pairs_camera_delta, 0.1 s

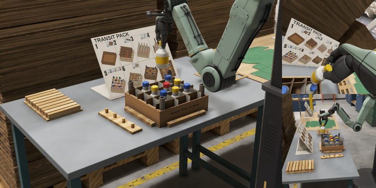R 93 -227 1808, 0 85 53, -14 -52 84, 20, tips 19 34 149, 31 73 150, 7 74 149, -13 52 68. Base. Camera 780, -2 -92 -39

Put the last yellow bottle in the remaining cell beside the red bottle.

position x=-19 y=+31 z=-28 rotation rx=-0.5 ry=-0.4 rz=-0.3 grip=-15 thumb thumb_x=+3 thumb_y=+19 thumb_z=-6 index index_x=-1 index_y=-11 index_z=-4 middle middle_x=+0 middle_y=-7 middle_z=-3 ring ring_x=+0 ring_y=+0 ring_z=+0 | base forward=+0 left=+0 turn_left=+0.0
